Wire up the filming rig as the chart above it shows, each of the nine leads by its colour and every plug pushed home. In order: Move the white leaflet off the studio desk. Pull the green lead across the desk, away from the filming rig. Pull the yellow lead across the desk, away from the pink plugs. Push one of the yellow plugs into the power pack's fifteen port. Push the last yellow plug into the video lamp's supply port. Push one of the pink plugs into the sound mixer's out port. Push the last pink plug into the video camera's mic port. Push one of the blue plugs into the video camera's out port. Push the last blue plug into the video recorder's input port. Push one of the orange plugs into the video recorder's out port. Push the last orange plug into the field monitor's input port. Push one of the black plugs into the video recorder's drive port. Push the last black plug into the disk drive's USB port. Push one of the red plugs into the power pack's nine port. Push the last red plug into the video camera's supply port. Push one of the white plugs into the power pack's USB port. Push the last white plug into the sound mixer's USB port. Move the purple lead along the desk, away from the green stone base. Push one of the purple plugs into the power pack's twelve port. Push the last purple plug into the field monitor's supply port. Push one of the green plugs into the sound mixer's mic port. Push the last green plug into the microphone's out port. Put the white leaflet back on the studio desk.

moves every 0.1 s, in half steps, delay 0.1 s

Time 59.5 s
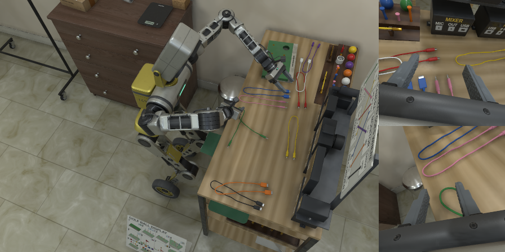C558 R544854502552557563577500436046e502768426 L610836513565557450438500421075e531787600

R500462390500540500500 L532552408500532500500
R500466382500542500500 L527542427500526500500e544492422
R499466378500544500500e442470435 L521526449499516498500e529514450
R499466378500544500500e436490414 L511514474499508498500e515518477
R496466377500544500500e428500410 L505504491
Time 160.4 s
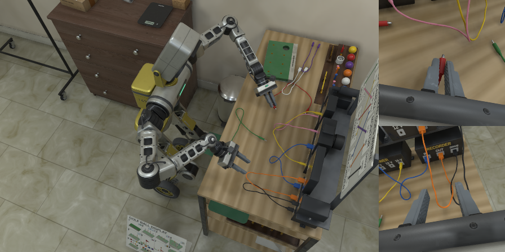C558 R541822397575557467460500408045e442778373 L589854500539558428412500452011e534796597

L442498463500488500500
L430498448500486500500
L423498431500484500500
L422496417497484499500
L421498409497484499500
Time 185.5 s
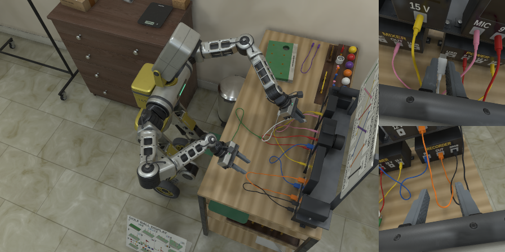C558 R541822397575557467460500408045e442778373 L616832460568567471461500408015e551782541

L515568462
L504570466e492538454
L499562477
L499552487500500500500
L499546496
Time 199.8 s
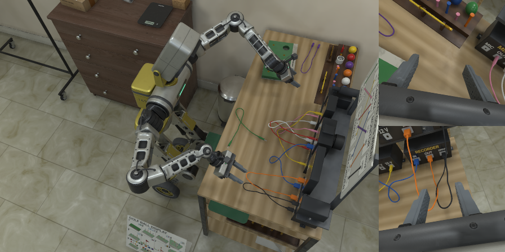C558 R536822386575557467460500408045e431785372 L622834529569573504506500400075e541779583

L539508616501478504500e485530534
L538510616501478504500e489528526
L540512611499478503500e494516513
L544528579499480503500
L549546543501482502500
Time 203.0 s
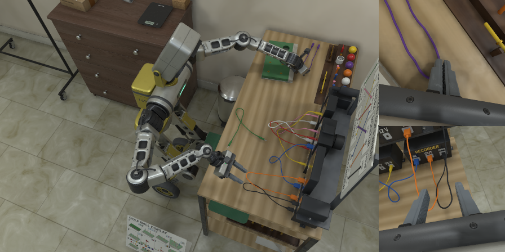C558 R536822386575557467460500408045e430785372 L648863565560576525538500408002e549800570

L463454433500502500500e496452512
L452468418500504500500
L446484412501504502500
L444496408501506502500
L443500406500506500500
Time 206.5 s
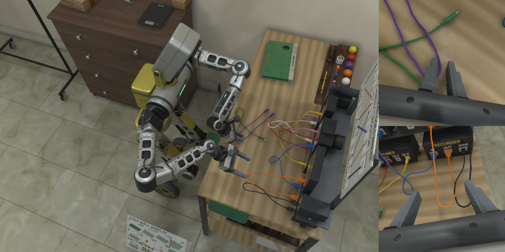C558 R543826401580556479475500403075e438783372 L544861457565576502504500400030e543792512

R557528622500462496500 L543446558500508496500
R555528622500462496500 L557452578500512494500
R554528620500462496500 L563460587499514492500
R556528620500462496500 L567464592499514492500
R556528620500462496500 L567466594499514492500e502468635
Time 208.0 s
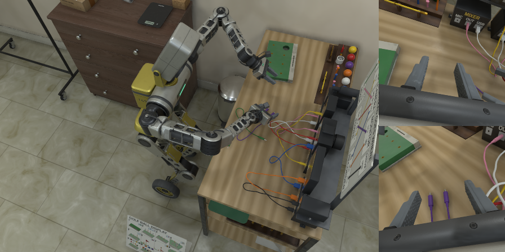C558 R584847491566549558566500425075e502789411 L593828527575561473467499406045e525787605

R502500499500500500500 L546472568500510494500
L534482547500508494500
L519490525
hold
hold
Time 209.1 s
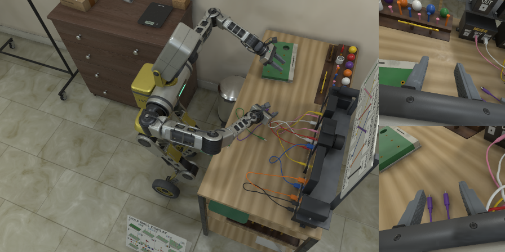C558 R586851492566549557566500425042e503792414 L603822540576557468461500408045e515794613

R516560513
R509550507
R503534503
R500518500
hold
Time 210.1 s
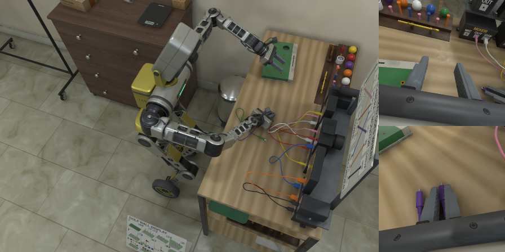C558 R589864495567548556564500423010e505807419 L603822540576557468461500408045e515794613

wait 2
R493474494
R485450484500502500500
R477448458500512500500
R470464430500522500500
R463478403500534500500
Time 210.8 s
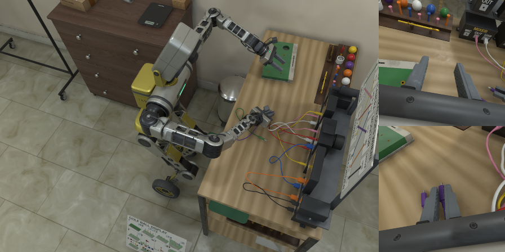C558 R586857490570548553561500420010e503801412 L603822540576557468461500408045e515794613

R457488386500542500500
R459494381500544500500
R471496383500546500500
R496498392500548500500
R524500402500550500500
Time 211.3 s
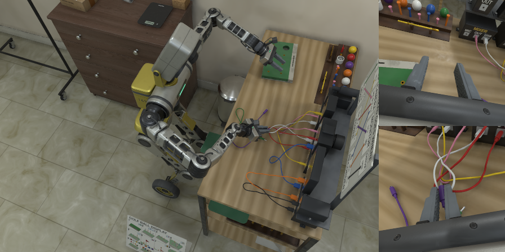C558 R575853460584548524527500404010e488804392 L603822540576557468460500408045e514794613

R559504414500554500500
R583504428500554500500
R598504437498554501500
R600506443500550500500
R586510455500536500500
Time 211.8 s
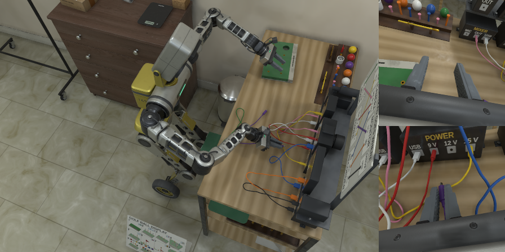C558 R592853438585549481478500402010e495808400 L603822540576557468461500408045e515794613

R565512468500520500500
R551512477499508498500
R543512483
R525508492
hold
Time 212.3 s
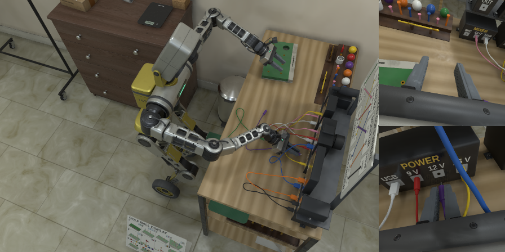C558 R610856428580548465460500408010e503811416 L603822540576557468461500408045e515794613

hold
R512502497
R522502496
R522500496
R515500494
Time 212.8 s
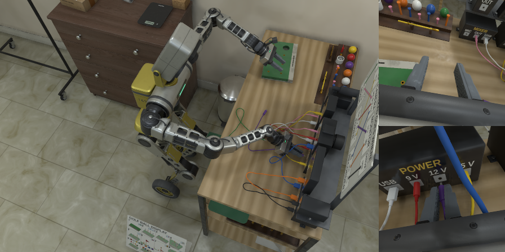C558 R613857428580548465460500408010e505812420 L603822540576557468461500408045e515794613

R513500495
R515500494
R517500493
R519500493
hold
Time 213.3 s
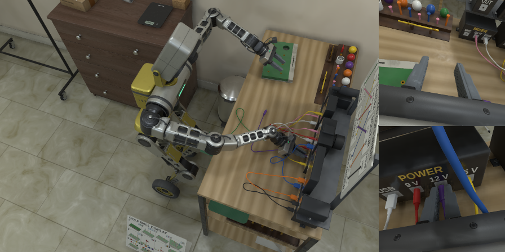C558 R616857426580549465460500408010e506812424 L603822540576557468461500408045e514794613

hold
hold
R502500499
R499500503
R497500503500500500500
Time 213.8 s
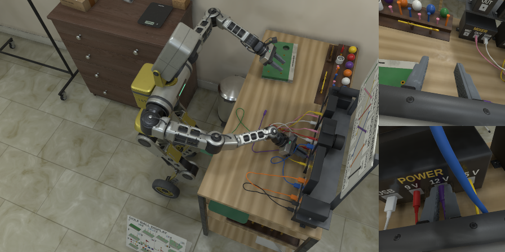C558 R617857426580549465460500408010e506813425 L603822540576557468461500408045e515794613

hold
hold
R499500503500500500510
hold
hold
hold
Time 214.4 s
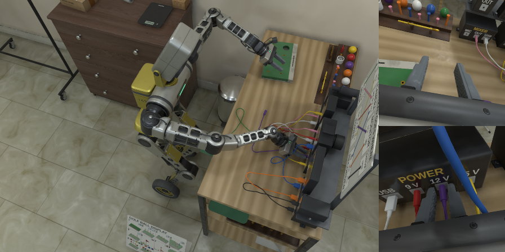C558 R617857426580548465460500408020e506813425 L603822540576557468461500408045e515794613

R502500499
hold
R498498501
R483486507
R468470513500498500540
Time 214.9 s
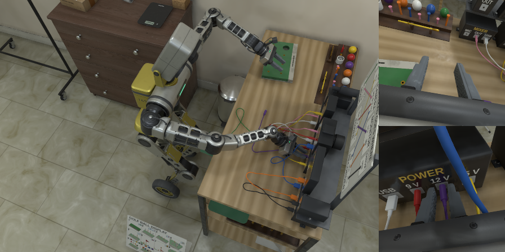C558 R616857427580548465460500408020e506813425 L603822540576557468461500408045e515794613

R456458520499490496540e480468433
R447452523497480493534
R438444527497464488500
R428438531498452484500
R422432535498444484500
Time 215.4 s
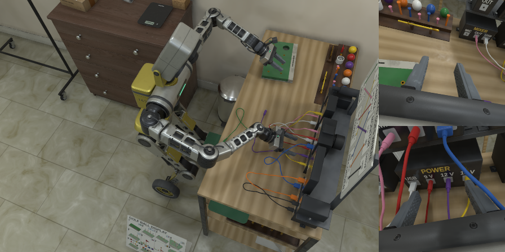C558 R602843433589541482480500402075e498805405 L603822540576557468460500408045e515794613

R418432543499440486500
R433456563501438487500
R451492588501436491500
R467520608499436498500
R477532615499436503500
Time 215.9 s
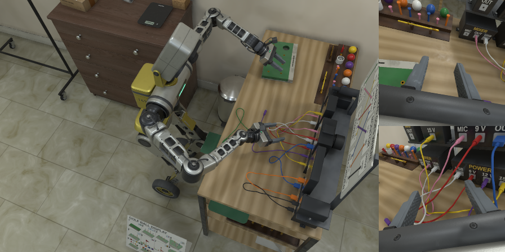C558 R585833450589531534536499407075e482800387 L603822540576557468461500408045e514794613

R480538618497436508500
R481538615492438512500
R480536611487440511500
R479534605485444510500
R484528584487454510500
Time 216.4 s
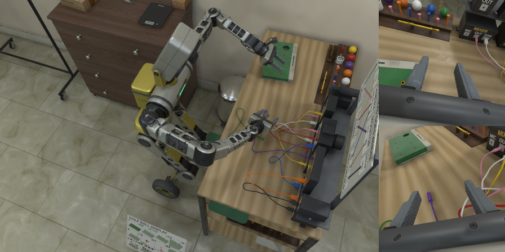C558 R579843482553541574581499442075e495791400 L603822540576557468461500408045e515794613

R489520558490468508500
R493510531493482505500
R496504512
hold
hold
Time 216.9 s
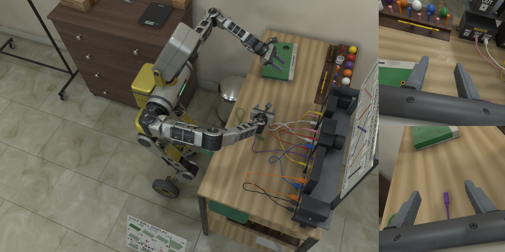C558 R577847493535549580592500460075e503787415 L603822540576557468461500408045e515794613

R506524515502504499460
R513550527502506499460
R511564528500506500464
R511562522
R505552513500502500500
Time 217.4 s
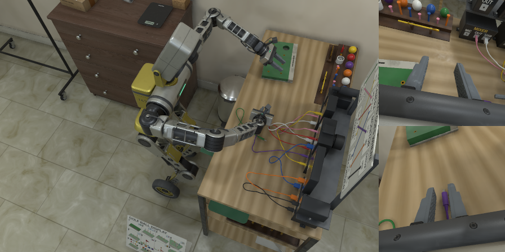C558 R579858498537548579590500457021e506795418 L603822540576557468461500408045e515794613

R501536504
R500518500
hold
hold
R500500500500500500479
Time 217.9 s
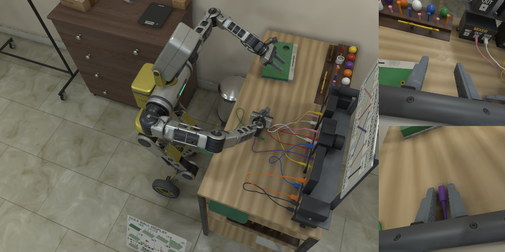C558 R579864499538548579590500457021e506803421 L603822540576557468461500408045e515794613

hold
hold
hold
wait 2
R496472491500502500500
R492446480500504500500
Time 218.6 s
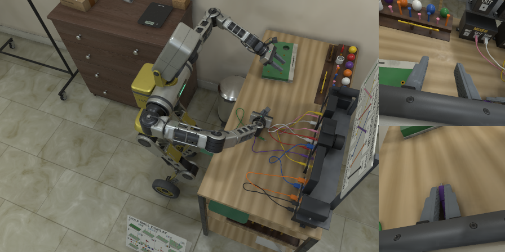C558 R579864499538548579590500457010e506803421 L603822540576557468461500408045e515794613

R490434454500514500500
R487436430500528500500
R486436405500542500500
R484438390500550500500
R483440382500552500500
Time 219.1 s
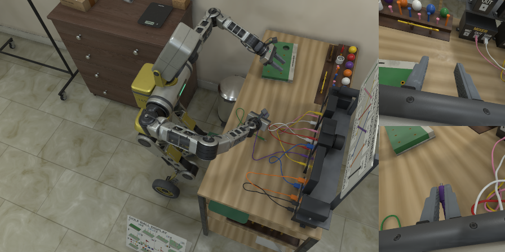C558 R576846481557548566576500435010e498787405 L603822540576557468460500408045e515794613

R482442380500552500500e428448438
R489444380501554502500e434456453
R498450380499556503500
R514458378498558501500
R529466377500560500500
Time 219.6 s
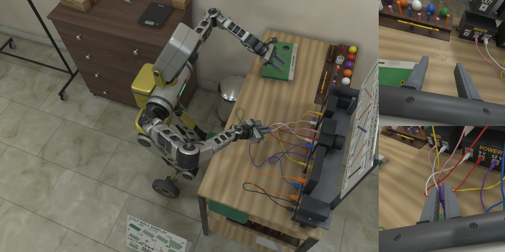C558 R573831448582549529534500406010e480774390 L603822540576557468460500408045e515794613

R544476373500562500500
R555480373500562500500e518500512
R559484378498562501500e530514516
R557488385498560501500
R553496412500544500500
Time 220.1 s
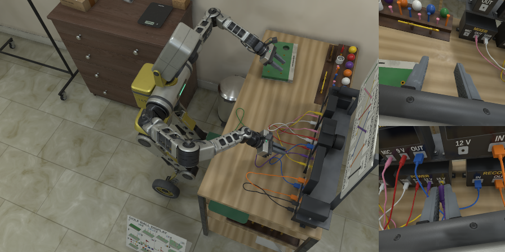C558 R586825413585549479476500403010e480771391 L603822540576557468461500408045e515794613

R549504444499524498500
R545512467499510498500 L500500500
R541514479
R526510490
hold
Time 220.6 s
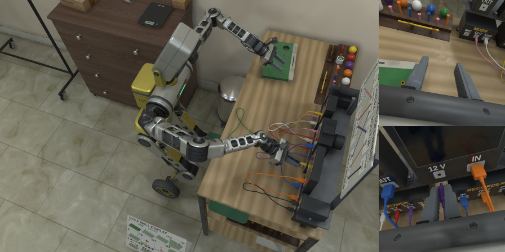C558 R598827401580548465460500408010e489776397 L603822540576557468461500408045e515794613

hold
hold
R512500497
R521498494
R519500494
R515500494
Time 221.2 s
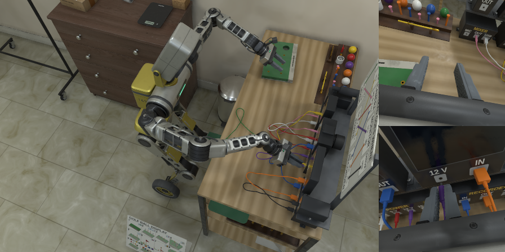C558 R600827400581548466460500408010e491777399 L603822540576557468461500408045e515794613

R515500494
R515500494
R516500496e508516503
R517500493e510520503
R515500494e505512502
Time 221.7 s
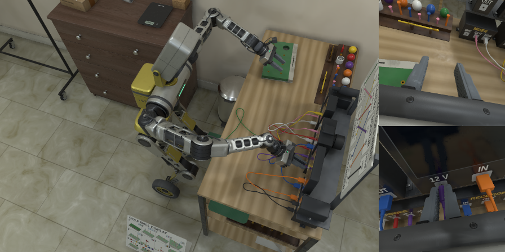C558 R604827399580549465460500408010e493780401 L603822540576557468461500408045e515794613

R513500495499500498500e508510503
Re503504503
hold
hold
R503500501
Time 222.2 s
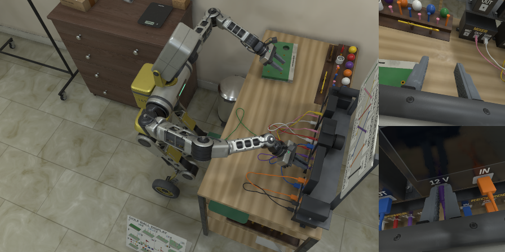C558 R605827398580549465460500408010e494781401 L603822540576557468461500408045e515794613

R499500503
R497500503
hold
hold
R499500503501500502510 L479506478500514500530
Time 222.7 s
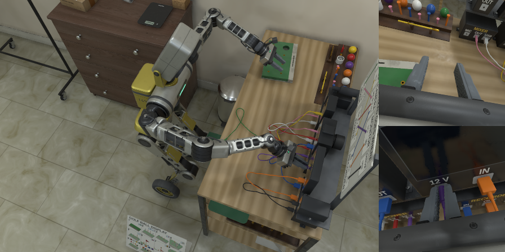C558 R605827398580548465460500408010e494781401 L603822540576557468461500408045e515794613

L456514453500532500500
L435522429497548499500
R497498499 L420526411497558497500
R483486507 L408530405497562497500
R467470515500500500525 L406530404497564499500
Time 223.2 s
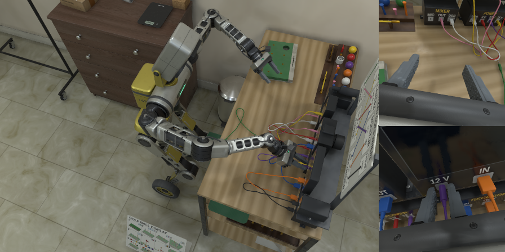C558 R604826399580549465460500408020e493781401 L587827523558555441429500430075e512796614

R454460518 L406528404497566499500
R444462520501500502500 L406528404497566499500
R423472513501500504500 L406530404496566500500
R402486502502500506500 L407530406496566500500e567482447
R390500490502500506500 L409528407496564500500
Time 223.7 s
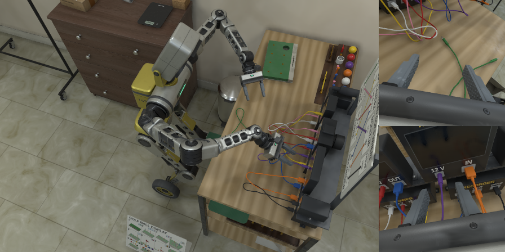C558 R588817403579550465460500408045e483772393 L562836497514553416401500484075e522793609

R388512482502500506500e413490449 L407526408496564500500
R384518479503500507500e408498453 L408528410496564501500
R384516479503500507500e402508455 L411528411496562501500
R388516478502500506500e401528457 L412526414496560501500
R395516479502500506500e400546460 L419524420498558501500
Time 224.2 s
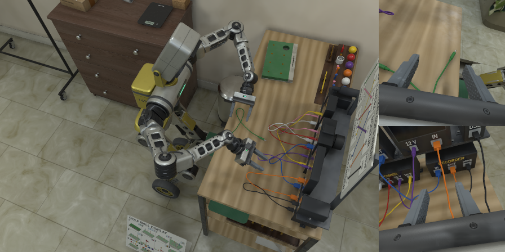C558 R556820398577554467460500408045e459770379 L537843472463550422410500543075e542796587

R416514484502500506500e419538474 L436520437498546501500
R442510489 L455514458498530501500
R471504497 L479508480498516501500
R490502497501502502500 L493504494
R499502498
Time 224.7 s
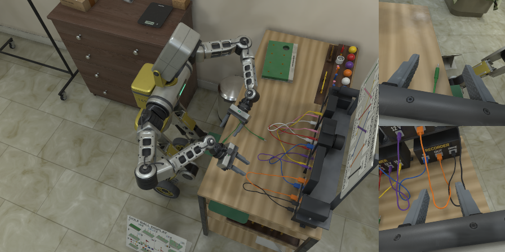C558 R540822395576557468461500408045e440779373 L524847459440548437428500569075e551803564

hold
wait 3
R499500498
hold
hold
hold
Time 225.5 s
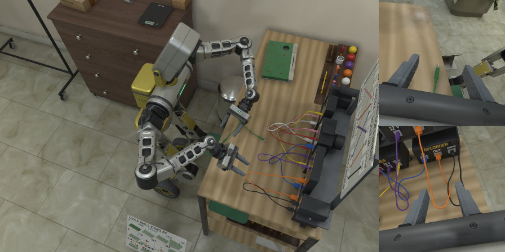C558 R540822395575557467460500408045e440779373 L524847460440548437427500569075e551803564

L494526491500500500460
L486552482500500500460
R502502499 L482564481500500500460
L486564486499498498484
L493552492
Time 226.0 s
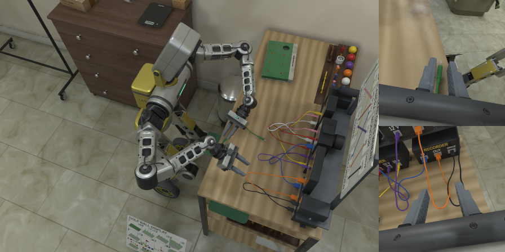C558 R540822395575557467460500408045e440779373 L521858456440548436427500569018e551808560

L499534496500500500500
L499518498
hold
hold
L500502500502500499481
hold
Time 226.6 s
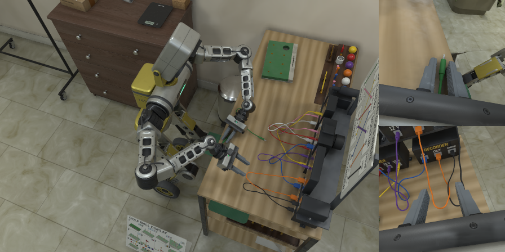C558 R540822395575557467460500408045e440779373 L520865455440548436427500568019e550814558

L500502500500500500500
hold
hold
hold
L505476507
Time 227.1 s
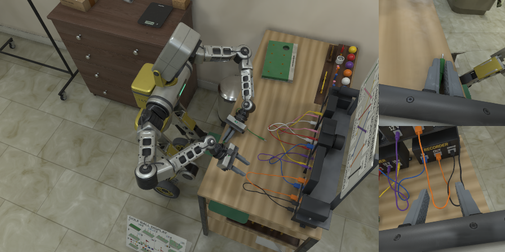C558 R540822395575557467460500408045e440779373 L520865455440548436427500569009e550814558

L515452516500496500500
L539450528500486500500
L562464542500472500500e489466569
L586478559500458500500e477470589
L600488568500450500500e466480598
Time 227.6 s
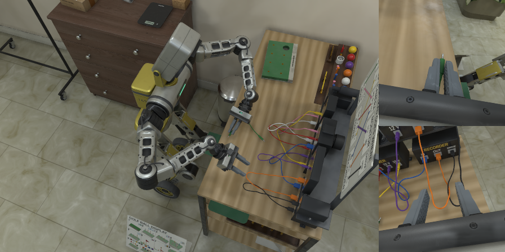C558 R540822395575557467460500408045e440778373 L531855463451549428417500556009e549807568

L606494572500446500500e459486592
L609496573500444500500e457482582
L609496575500444500500
L611496574500444500500
L611496574500444500500
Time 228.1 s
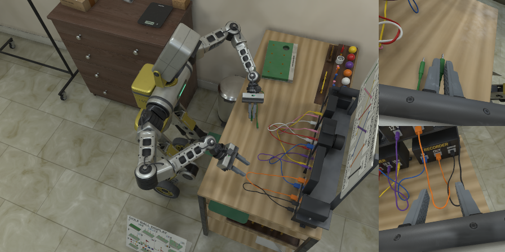C558 R540822395575557467460500408045e440779373 L561853484494549413400500507008e538802592

L611496574500444500500
L611496568495444498500
L611494557490444496500
L611490531481442490500
L614484506477442485500
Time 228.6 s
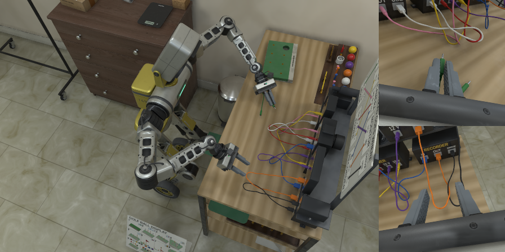C558 R540822395575557467460500408045e440779373 L591851501541543419411500455008e531799600

L616494495486442491500e553488438
R500500500 L619500491497440499500
L616514493509440512500
L607524494516446519500
L587520491516462517500e539462388
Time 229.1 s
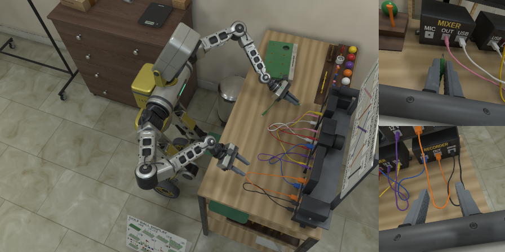C558 R540823395575557467460500408045e440779373 L623852501578540451447498415008e545793582

L565516485509478512500e523498422
L548516481503490507500e515520447
L539516478501498504500e510528461
L524510484e506524478
Le500510496
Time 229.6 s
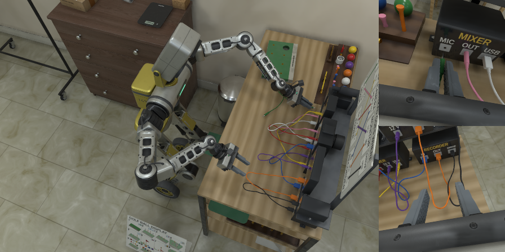C558 R540822395575557467460500408045e440779373 L638856497581548466461500408008e551792561

hold
hold
hold
hold
L510502494
L522502489
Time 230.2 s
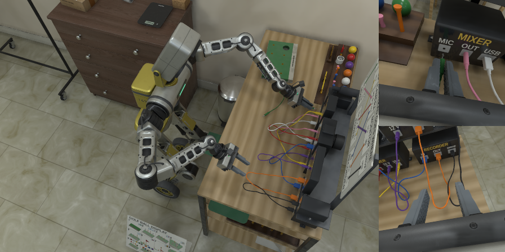C558 R540822395575557467460500408045e440779373 L639857497580548465460500408008e552794561

L521502487e503512480
L516500491e503514486
L515500494e503512486
L516498491e502510484
L520498490e503508480
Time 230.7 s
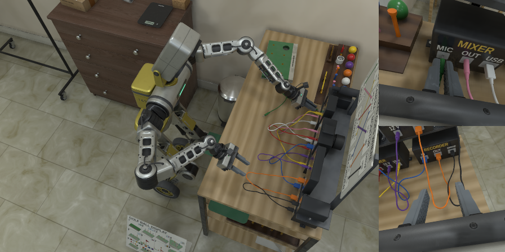C558 R540822395575557467460500408045e440779373 L644857494580549465460500408008e552796556

L520498490e501510480
L519498493
hold
hold
L504498499
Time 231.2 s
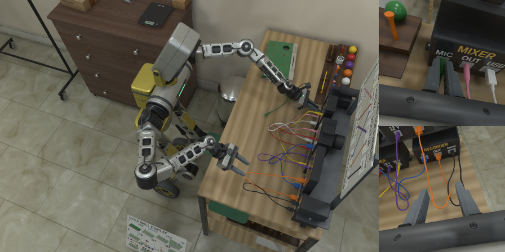C558 R540822395575557467460500408045e440779373 L646857493580549466460500408008e552797553

L498498501
hold
L497498499
hold
hold
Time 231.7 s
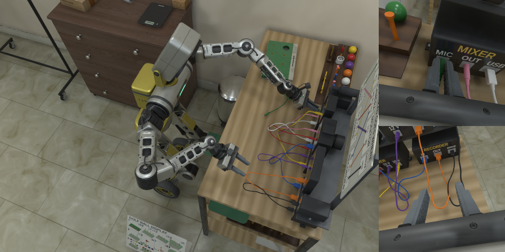C558 R540822395575557467460500408045e440779373 L646857493580549466461500408008e553798554

L497498499500500500510
L499498498
L500498500
hold
hold
hold
